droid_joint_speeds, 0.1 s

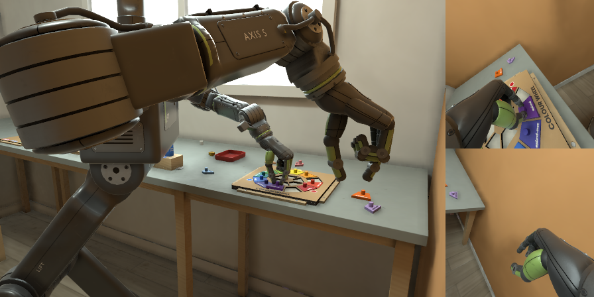R joints 98 80 -83 127 72 -76 50, 426 -309 222, 1 0 -100, 100 0 1, 13, tips 15 27 124, 15 67 125, 7 44 74, -10 40 66, -22 39 60. L joints 48 70 -69 129 47 -50 41, 391 195 35, -2 -9 -100, -89 46 -2, 1, tips 15 -35 124, 16 -57 126, 7 -45 63, -10 -43 56, -22 -42 51. Torso joints 388. Base. Camera 239 -786 372, -2 97 -23, 100 2 0

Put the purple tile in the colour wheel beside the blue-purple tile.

[0.00, 0.00, 0.00, 0.00, 0.00, 0.00, 0.00, 0.87, 0.000, 0.000, 0.000, 0.000, 0.000, 0.000, 0.000, 0.000, 0.000, 0.000, 0.000, 0.000, 0.000, 0.000, 0.000, -0.01, -0.09, -0.02, 0.03, -0.19, -0.14, 0.07, 1.00, 0.000, 0.000, 0.000, 0.000, 0.000, 0.000, 0.000, 0.000, 0.000, 0.000, 0.000, 0.000, 0.000, 0.000, 0.000, 0.000, 0.000, 0.000, 0.00]
